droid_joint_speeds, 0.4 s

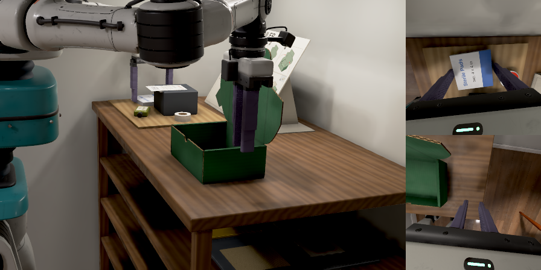R joints 91 55 -86 104 -88 95 -130, 456 -272 123, 1 0 -100, -2 -100 0, 30. L joints 78 58 -81 44 -94 85 -96, 508 593 25, 0 1 -100, 99 15 0, 111. Torso joints 383. Base. Camera 22 -1213 430, 34 90 -27, 94 -34 3

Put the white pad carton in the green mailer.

[0.00, 0.00, 0.00, 0.00, 0.00, 0.00, 0.00, 0.77, 0.00, 0.01, 0.00, 0.02, 0.00, 0.00, 0.01, 0.21, 0.000, 0.000, 0.000, 0.000]
